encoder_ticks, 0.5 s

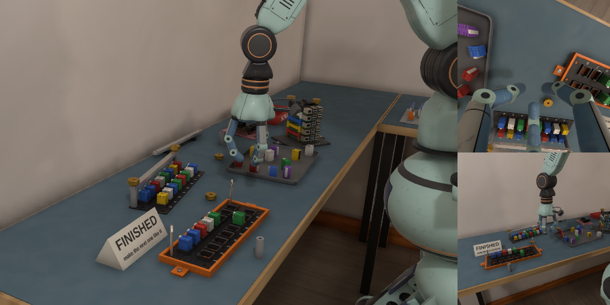R joints -24 21 122 -5 29 -53, 355 172 96, 0 2 -100, 16 99 1, 28, tips 0 -22 147, 19 11 147, -19 11 146. Torso joints 275. Base. Camera -42 1104 465, 41 -85 -34, -89 -45 5
1771,2291,3433,1991,2382,1450,28,0,-22,147,19,11,147,-19,11,146,275,0,0,2048

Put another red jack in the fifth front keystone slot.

1962,2306,3427,2031,2364,1302,28,0,-22,146,19,11,147,-19,11,147,275,0,0,2048
